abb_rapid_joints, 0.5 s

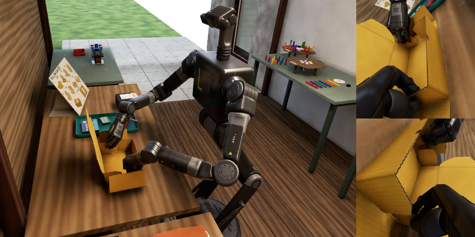R joints 26 35 -41 95 52 -43 -61, 515 -143 854, 58 -7 -81, 15 99 2, 0, tips 11 40 123, 22 51 124, 1 53 124, -10 43 56, -22 41 51. L joints 29 37 -45 101 58 -53 -32, 449 110 855, 20 -2 -98, -37 92 -10, 0, tips 14 -39 124, 22 -50 124, 5 -53 124, -10 -43 56, -22 -42 51. Torso joints 373. Base. Camera 656 1136 1728, -33 -81 -48, -94 35 5
T_ROB_R: MoveAbsJ [26.5,35.4,-41.0,95.3,52.3,-43.5,-60.8], vmax, fine, tool0;
T_ROB_R: g_MoveTo 0.0;
T_ROB_R: Set_thumb [10.9,39.7,123.2];
T_ROB_R: Set_index [22.5,50.9,124.2];
T_ROB_R: Set_middle [1.2,53.0,124.0];
T_ROB_R: Set_ring [-9.8,42.8,55.9];
T_ROB_R: Set_little [-21.8,41.4,51.4];
T_ROB_L: MoveAbsJ [28.9,37.0,-45.3,100.9,57.5,-53.4,-31.9], vmax, fine, tool0;
T_ROB_L: g_MoveTo 0.0;
T_ROB_L: Set_thumb [14.2,-39.0,123.5];
T_ROB_L: Set_index [21.8,-50.0,123.7];
T_ROB_L: Set_middle [4.7,-53.0,124.4];
T_ROB_L: Set_ring [-10.4,-42.5,55.5];
T_ROB_L: Set_little [-21.9,-41.9,50.5];
Set_torso [372.9];
Set_base [0.0,0.0,0.0];

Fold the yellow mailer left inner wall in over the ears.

T_ROB_R: MoveAbsJ [22.2,37.4,-45.7,99.2,37.9,-32.2,-71.2], vmax, fine, tool0;
T_ROB_R: Set_thumb [20.8,65.1,111.5];
T_ROB_R: Set_index [19.6,38.4,118.3];
T_ROB_R: Set_middle [5.5,41.3,118.6];
T_ROB_R: Set_ring [-9.9,43.0,55.5];
T_ROB_R: Set_little [-21.5,41.4,51.4];
T_ROB_L: MoveAbsJ [28.7,36.8,-45.4,100.4,57.3,-53.1,-32.0], vmax, fine, tool0;
T_ROB_L: Set_thumb [26.3,-63.0,112.5];
T_ROB_L: Set_index [20.5,-43.1,120.6];
T_ROB_L: Set_middle [5.2,-36.0,113.4];
T_ROB_L: Set_ring [-10.1,-42.4,55.5];
T_ROB_L: Set_little [-21.4,-41.5,51.1];
Set_base [0.0,-0.1,0.0];
